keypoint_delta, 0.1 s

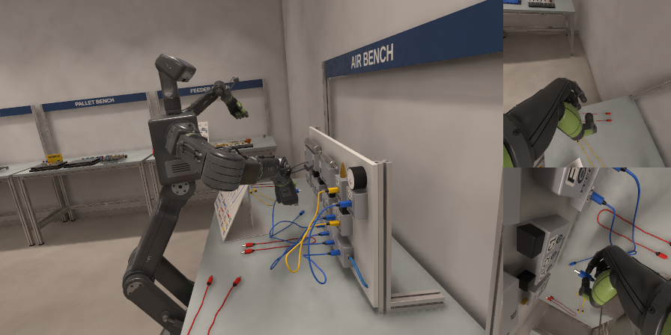R 119 395 1082, 22 26 94, 9 95 -29, 2, tips 18 33 106, 19 57 108, 7 44 65, -10 42 58, -21 41 53. L -35 143 1689, 64 73 -26, 1 -34 -94, 14, tips 17 -27 106, 18 -67 108, 6 -43 74, -9 -41 66, -22 -39 60. Base. Camera 554, -3 25 97, 99 11 0

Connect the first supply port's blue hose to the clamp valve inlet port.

R499508479538475491534468499t500501498i501496498m500500500r500500500l500500500 L500500500500501504500498496t500500501i500500500m500500500r500500500l500500500 B500500500
